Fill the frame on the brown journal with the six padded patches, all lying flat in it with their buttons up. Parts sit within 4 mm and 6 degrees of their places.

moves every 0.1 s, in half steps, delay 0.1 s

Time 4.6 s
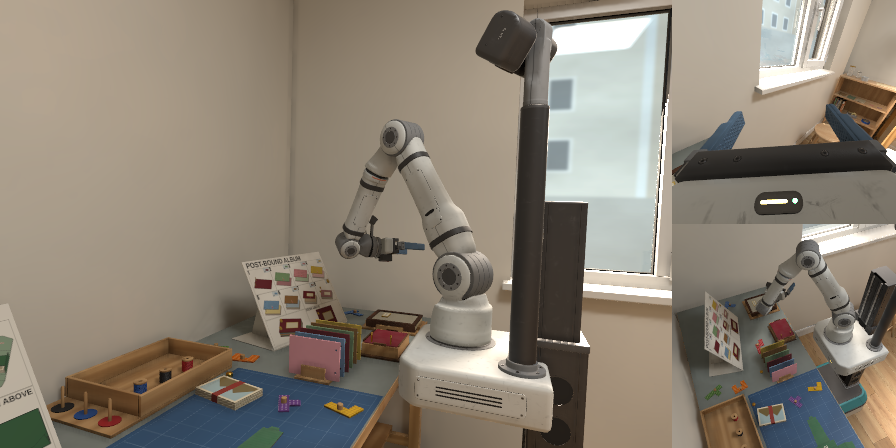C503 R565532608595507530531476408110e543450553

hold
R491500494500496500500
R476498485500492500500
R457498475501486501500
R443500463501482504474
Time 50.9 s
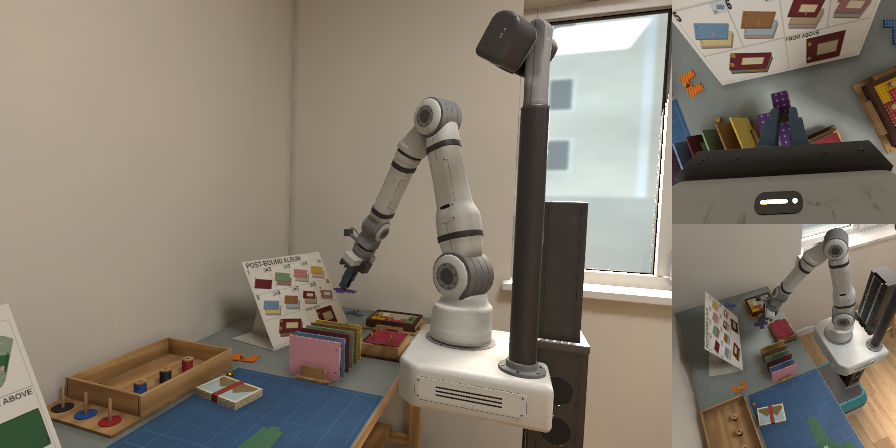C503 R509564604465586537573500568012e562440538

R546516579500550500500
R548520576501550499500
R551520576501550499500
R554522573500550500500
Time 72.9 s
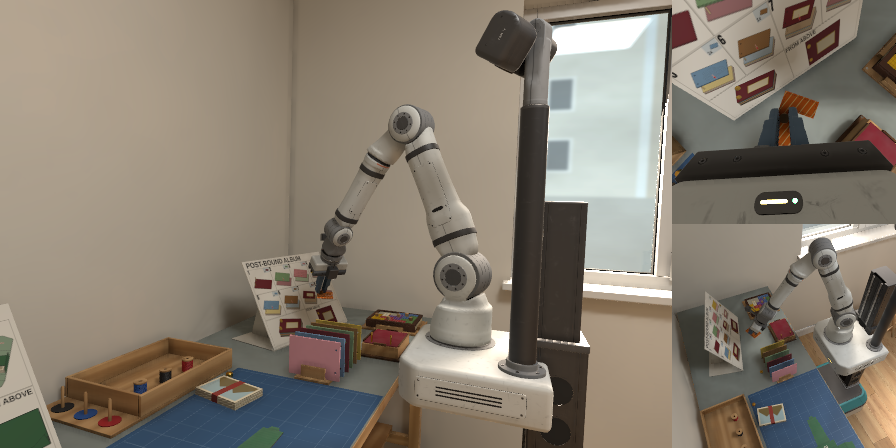C503 R491567602482586547593500536012e547444539

R548498551500544500500
R548498551501544499500
R548500554501546499500
R548502554500546500500
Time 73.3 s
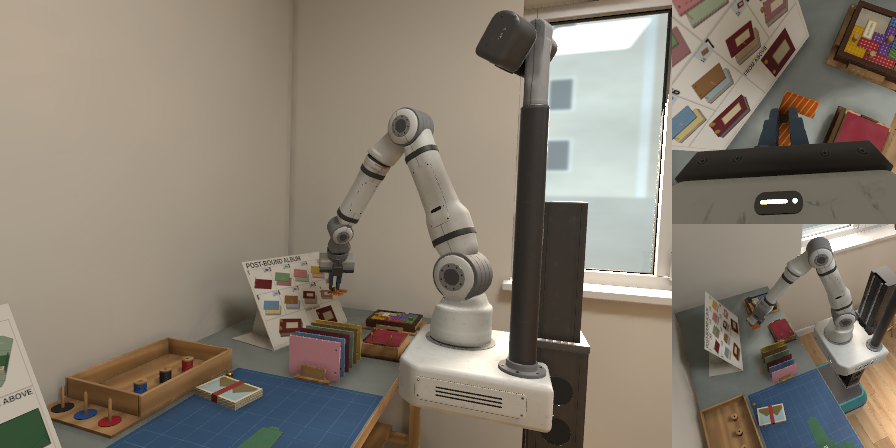C503 R502567613499586550600500503012e547445543

R548504554500546500500
R547504555500546500500
R547506555500546500500
R547508555500544500500
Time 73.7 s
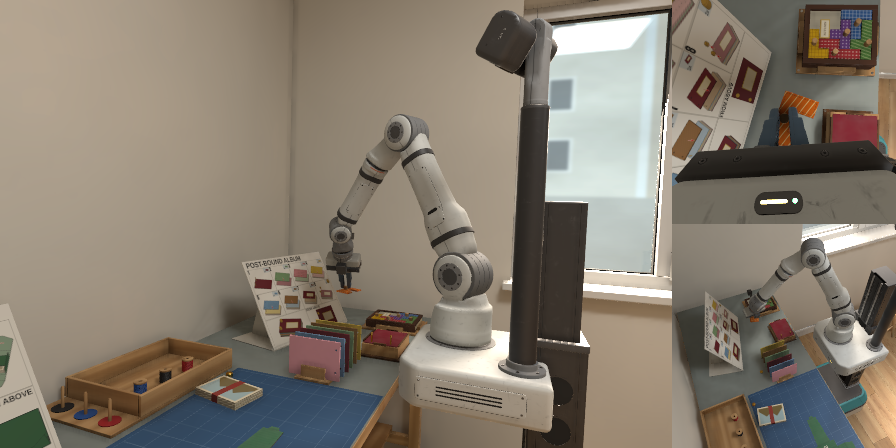C503 R512568625516587547595500468012e545449551

R547508555500544500500
R548510556500546500500
R547514558501546499500
R547516558501546499500
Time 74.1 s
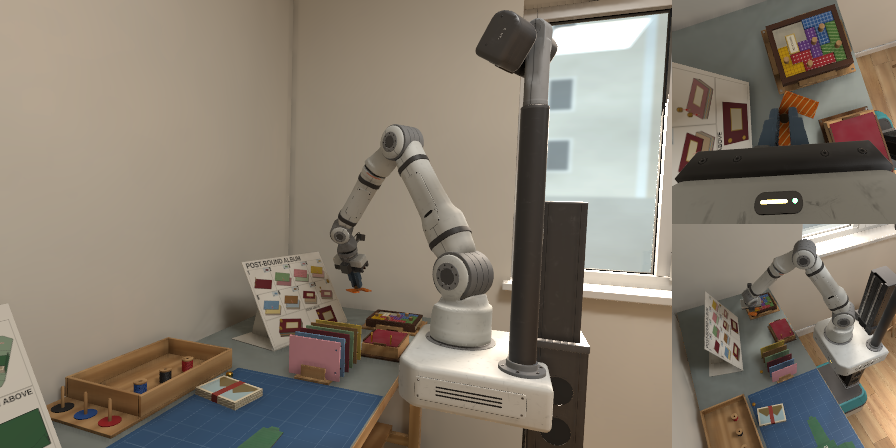C503 R522570637531587539578500438012e543454562

R547516558500546500500
R547518558500544500500
R548522559500544500500
R548524559500544500500
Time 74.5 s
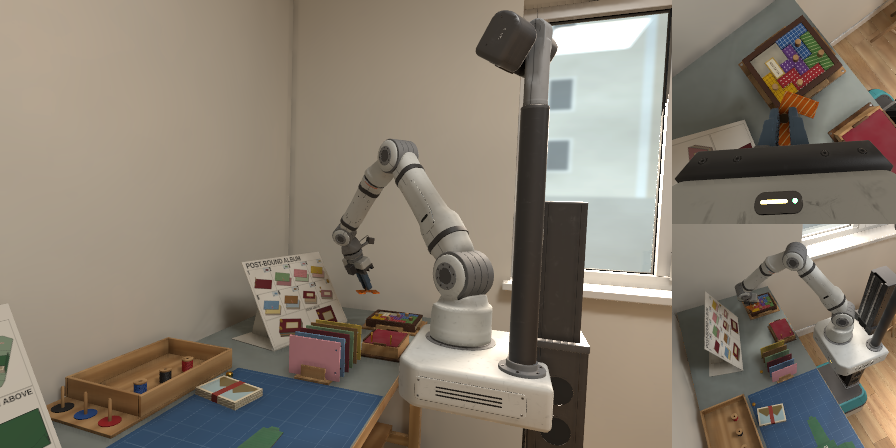C503 R533575650542587526553500415012e543463574

R551526565501546499500
R555530569501544499500
R561540575500542500500
R565548576500538500500
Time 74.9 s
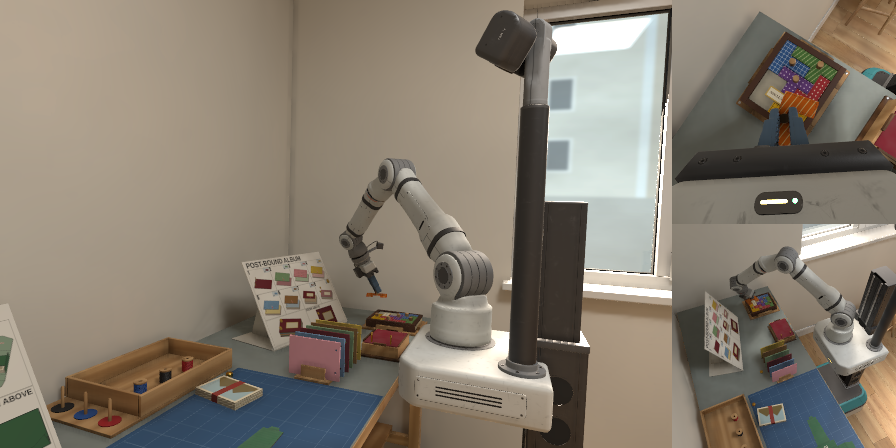C503 R544582665549587510521500402012e546477590

R560552568500528500500
R547550552503518500500
R528546531503510500500
R511542514
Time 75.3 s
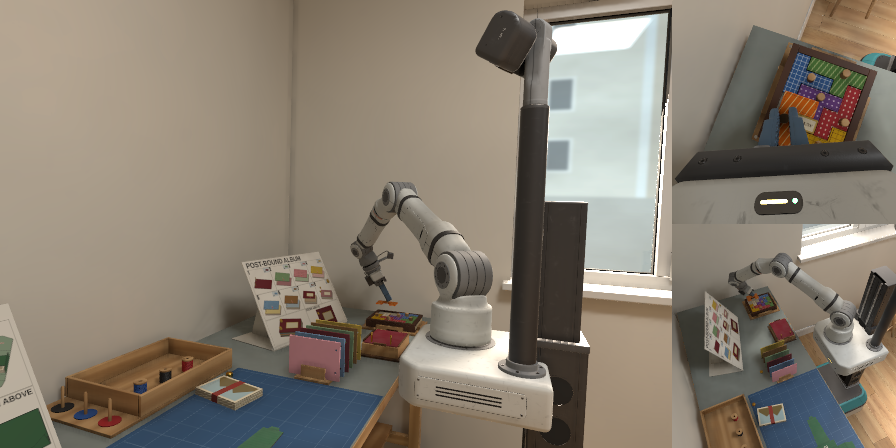C503 R555593677550587503505500400012e550492601

R501530504
R499518501
R500510500
hold
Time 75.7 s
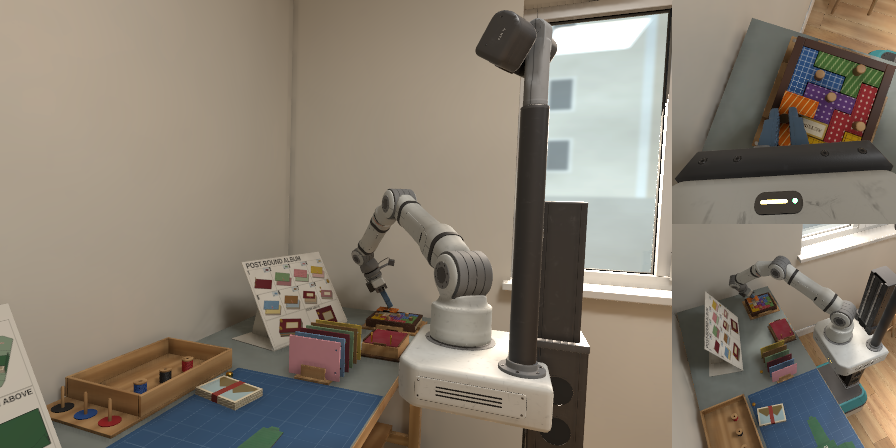C503 R555598678550587503505500400012e550496602

hold
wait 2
R499502499
R500504497
R500506497
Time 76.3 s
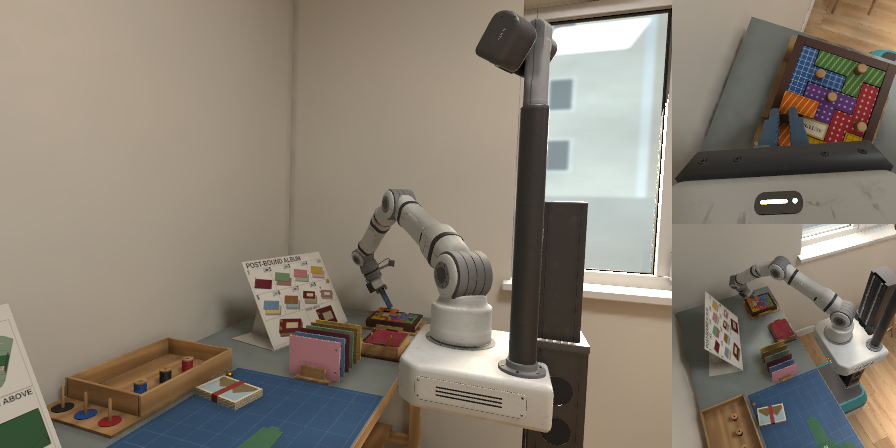C503 R555598677550587503506500400012e550496602

R500506500
R500508500
R500508500
R500506500
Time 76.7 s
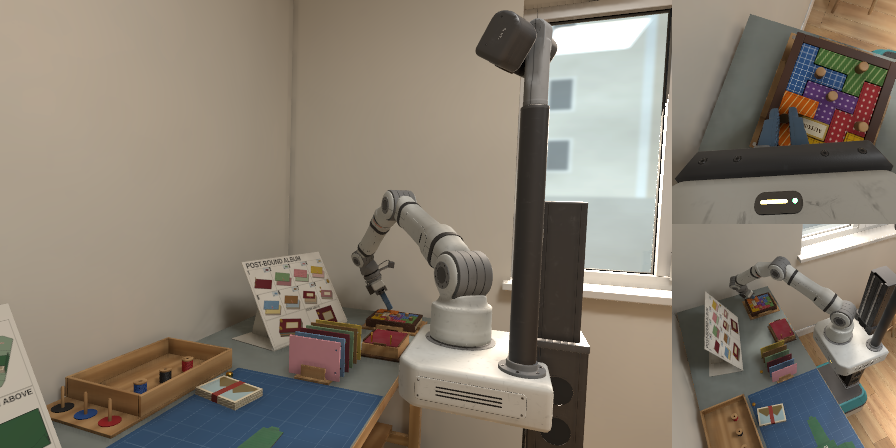C503 R555600677550587503505500400012e550497603

R500504500
R500504500
R500504500
hold
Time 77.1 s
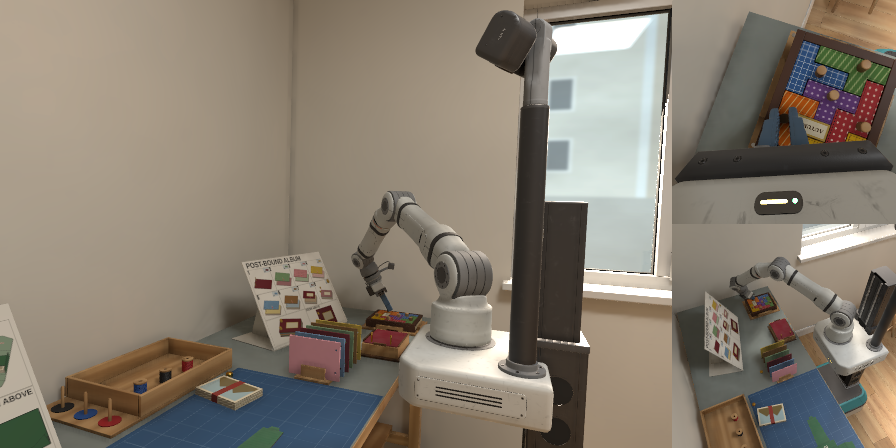C503 R555601677550587503505500400012e549497603

hold
R500500500500500500510
hold
hold
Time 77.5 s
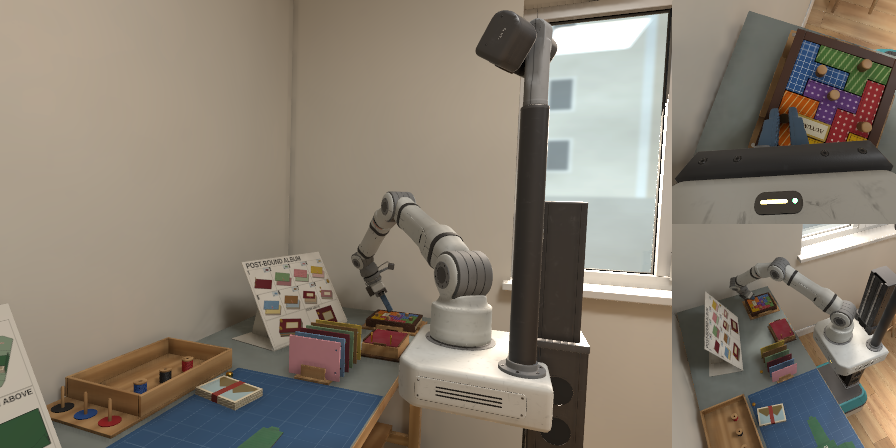C503 R555601677550587503505500400018e549497603

hold
hold
hold
R500482500
R500462500500500500509
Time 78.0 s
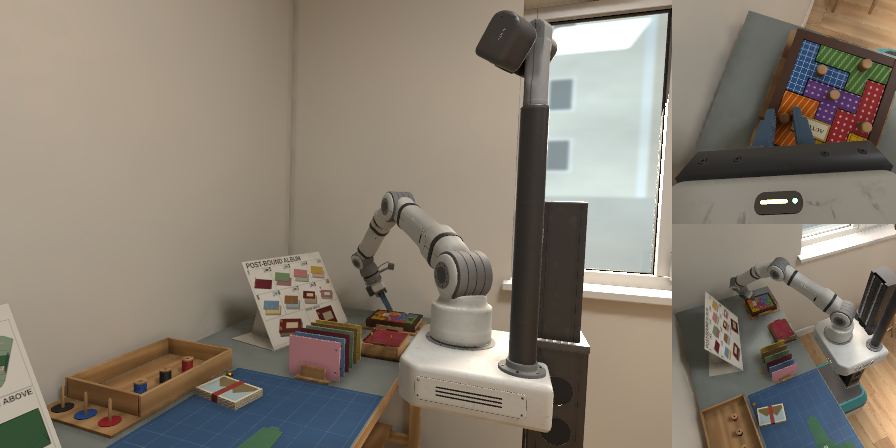C503 R555600677550587503506500400022e549497603

R496444499
R489434497
R476426499
R467428499
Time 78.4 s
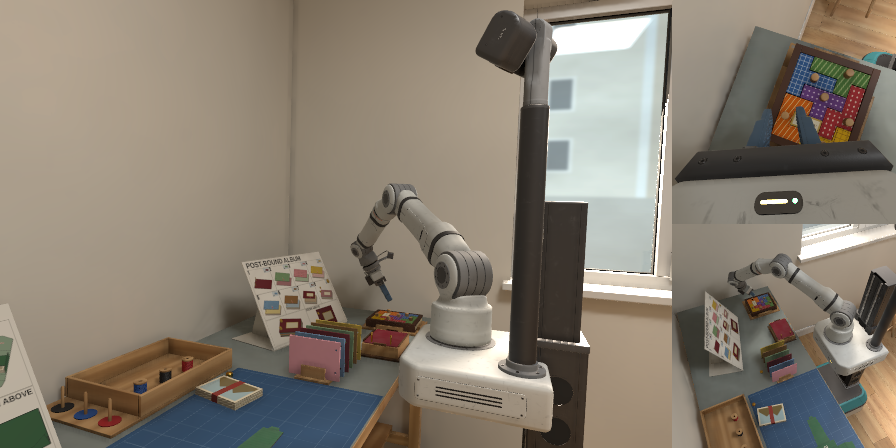C503 R552586677550587503506500400031e549489599

R462438499
R462450499
R469464497
R482478499
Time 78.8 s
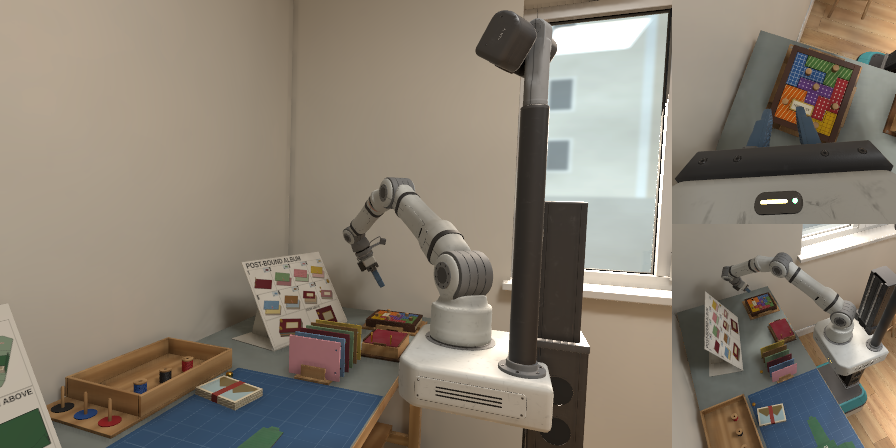C503 R544575676550587503506500400031e546486596

R492490500
hold
hold
R500500500
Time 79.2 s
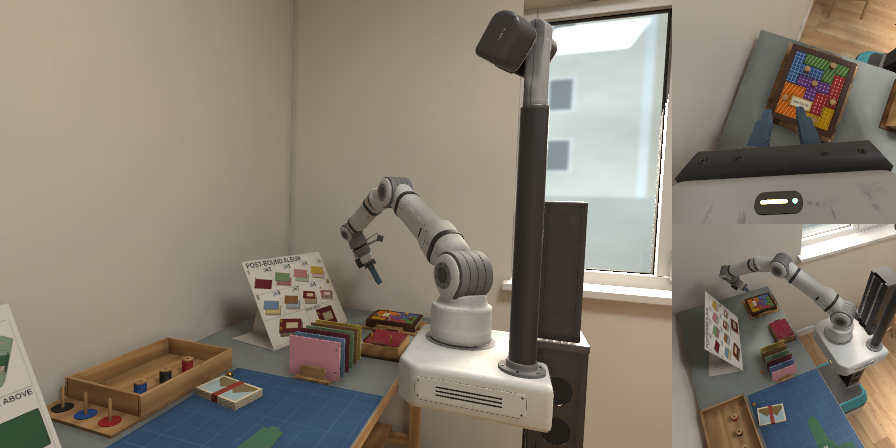C503 R543573676550587503506500400031e546486596

hold
hold
hold
hold
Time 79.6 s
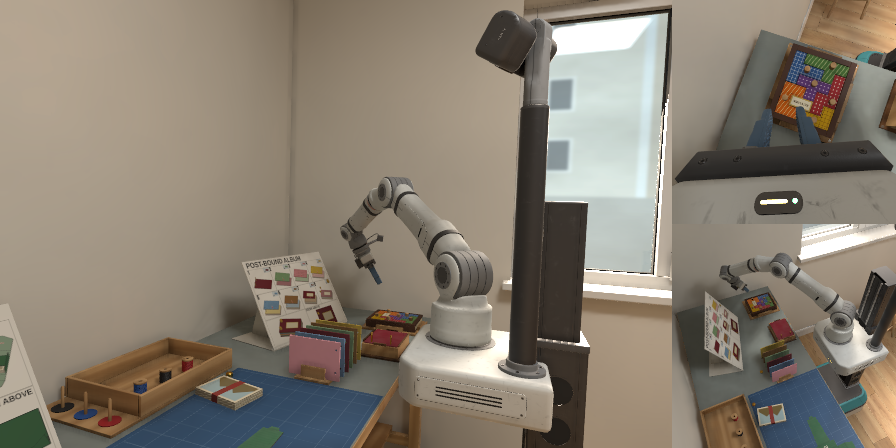C503 R543574677550587503505500400031e546486596

hold
hold
hold
hold
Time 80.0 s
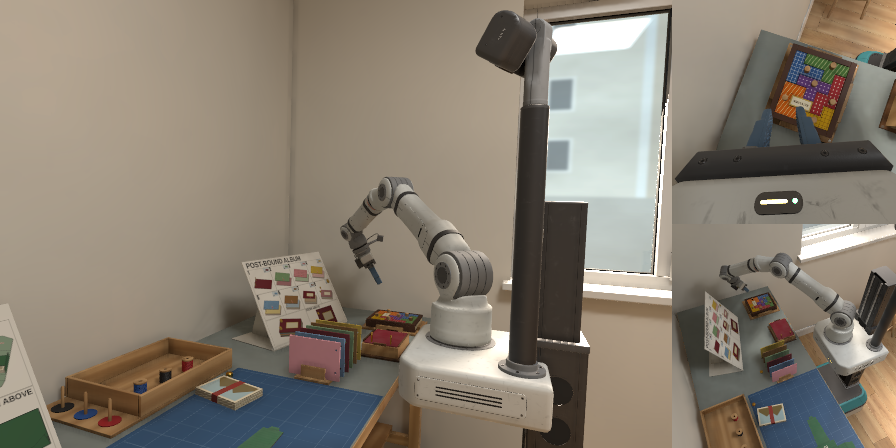C503 R543574677550587503505500400031e546486596

done
